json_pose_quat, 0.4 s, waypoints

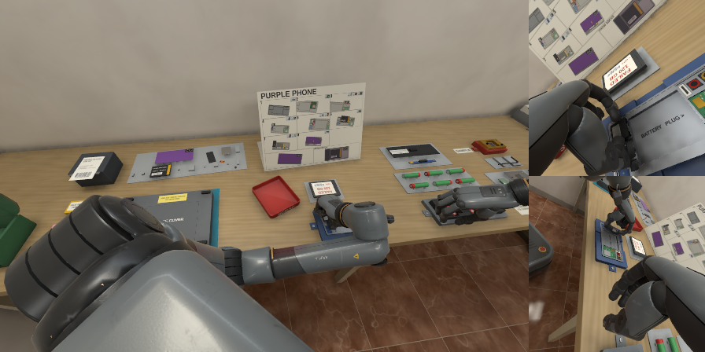R 650 -221 100, 0 -1 -100, -24 97 -1, 21, tips 17 28 124, 25 66 125, 6 66 125, -14 66 121. L 499 75 14, -4 9 -99, -63 -78 -5, 11, tips 18 -27 108, 25 -64 109, 6 -45 65, -13 -42 58. Base. Head 36 49. Camera 113 46 606, 53 38 -76, 59 -81 0
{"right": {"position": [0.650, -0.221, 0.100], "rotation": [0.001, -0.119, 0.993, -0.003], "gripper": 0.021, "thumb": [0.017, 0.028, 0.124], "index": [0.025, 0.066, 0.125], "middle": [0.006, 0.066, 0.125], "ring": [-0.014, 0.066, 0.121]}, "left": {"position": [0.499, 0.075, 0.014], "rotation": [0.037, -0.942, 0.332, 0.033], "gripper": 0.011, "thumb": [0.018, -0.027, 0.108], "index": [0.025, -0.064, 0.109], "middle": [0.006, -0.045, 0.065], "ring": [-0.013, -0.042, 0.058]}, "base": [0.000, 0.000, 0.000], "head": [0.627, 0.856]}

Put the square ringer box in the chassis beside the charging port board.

{"right": {"position": [0.651, -0.221, 0.100], "thumb": [0.017, 0.029, 0.124], "ring": [-0.015, 0.066, 0.121]}, "left": {"gripper": 0.013, "thumb": [0.017, -0.025, 0.108], "index": [0.025, -0.066, 0.109]}, "head": [0.625, 0.856]}
